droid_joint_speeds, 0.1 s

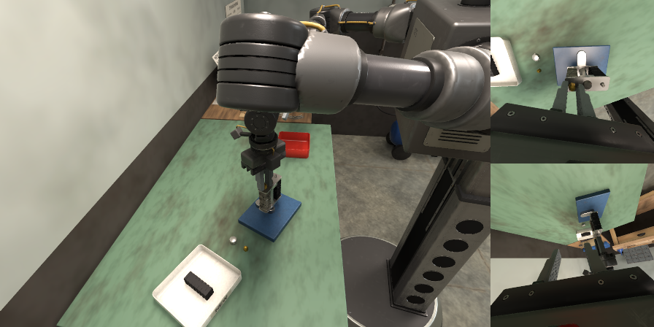R joints 86 35 -91 125 -39 -17 98, 471 -10 236, 23 73 -64, -95 30 0, 45. L joints 108 34 -120 122 -65 3 -38, 448 243 159, 0 0 -100, -54 -84 0, 17. Torso joints 765. Camera 299 743 640, 29 -73 -62, -94 -32 -7

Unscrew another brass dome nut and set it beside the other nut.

[0.00, -0.01, 0.00, 0.00, 0.00, 0.00, 0.00, 0.59, 0.03, -0.01, -0.07, 0.00, 0.06, 0.00, -2.16, 0.84, 0.002]
